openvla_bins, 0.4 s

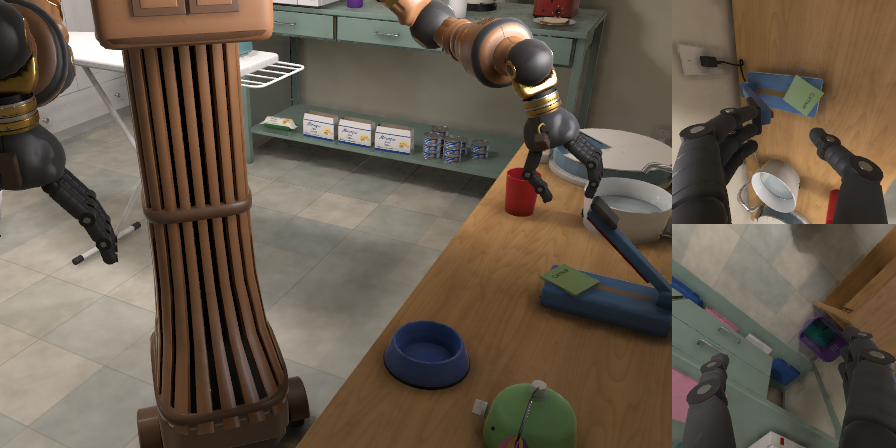R -330 30 725, 0 89 46, 95 -14 27, 126, tips 0 -75 145, 23 74 147, 0 74 147, -23 74 147. L 408 -61 1146, 37 90 24, -80 17 58, 60, tips 0 39 145, 23 -38 146, 0 -39 146, -23 -38 146. Camera 1403, 0 -89 -47

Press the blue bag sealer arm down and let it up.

128 128 128 128 128 128 255 128 128 128 128 128 128 128 128 128 128 128 128 140 152 135 128 128 128 122 128 128 128 128 128 128 128 128 128 128 128 128
